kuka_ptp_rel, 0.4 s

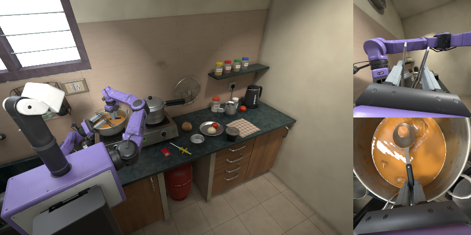R joints 111 42 68 66 75 104 -41, 627 -322 286, 6 4 -100, 48 -88 -1, 14. L joints 48 -2 129 75 -26 -48 79, 490 -224 392, -10 -91 39, -93 -6 -37, 49. Torso joints 815. Base. Camera -543 -139 974, 71 -45 -55, -56 -83 -5

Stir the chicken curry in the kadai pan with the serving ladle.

R: PTP_REL {A1 0.09, A2 -0.65, A3 -0.59, A4 -1.61, A5 -0.38, A6 0.92, A7 2.49}
R: GRIP(0.0)
L: GRIP(39.1)
